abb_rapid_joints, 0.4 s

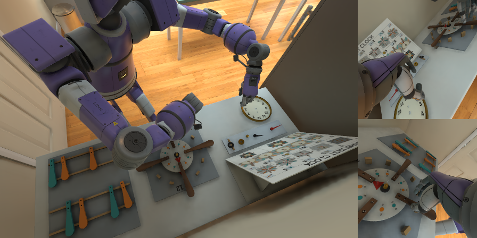R joints 101 8 -110 99 95 -102 -146, 320 -32 53, 0 1 -100, -49 -87 0, 28, tips 15 25 125, 24 68 125, 6 68 125, -10 40 66. L joints 48 63 -24 97 90 -67 -41, 476 317 119, 0 0 -100, -59 81 0, 21, tips 17 -21 107, 17 -72 108, 6 -43 74, -10 -40 66. Torso joints 459. Base. Camera 540 -245 785, -29 38 -88, 76 65 3
T_ROB_R: MoveAbsJ [100.9,7.7,-109.6,99.3,95.3,-101.8,-145.6], vmax, fine, tool0;
T_ROB_R: g_MoveTo 28.1;
T_ROB_R: Set_thumb [15.1,24.9,124.6];
T_ROB_R: Set_index [23.7,68.2,125.3];
T_ROB_R: Set_middle [6.1,67.8,124.9];
T_ROB_R: Set_ring [-9.9,40.5,65.5];
T_ROB_L: MoveAbsJ [47.6,63.4,-23.9,96.7,89.8,-67.0,-41.3], vmax, fine, tool0;
T_ROB_L: g_MoveTo 21.4;
T_ROB_L: Set_thumb [16.9,-21.4,106.6];
T_ROB_L: Set_index [16.8,-72.2,107.9];
T_ROB_L: Set_middle [6.3,-43.3,73.8];
T_ROB_L: Set_ring [-10.0,-39.9,65.9];
Set_torso [459.0];
Set_base [0.0,0.0,0.0];

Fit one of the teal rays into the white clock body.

T_ROB_R: MoveAbsJ [99.6,30.6,-108.5,115.8,100.8,-91.4,-121.1], vmax, fine, tool0;
T_ROB_R: Set_thumb [14.8,24.4,124.6];
T_ROB_R: Set_index [23.6,67.9,125.3];
T_ROB_R: Set_middle [6.1,67.9,124.8];
T_ROB_R: Set_ring [-9.9,40.3,66.1];
T_ROB_L: MoveAbsJ [47.5,63.4,-23.9,96.7,89.8,-66.9,-41.3], vmax, fine, tool0;
T_ROB_L: g_MoveTo 21.7;
T_ROB_L: Set_thumb [17.0,-20.7,106.6];
T_ROB_L: Set_index [16.8,-72.3,107.8];
T_ROB_L: Set_middle [6.3,-43.5,73.3];
T_ROB_L: Set_ring [-10.0,-39.9,66.0];
Set_base [0.1,0.0,0.0];
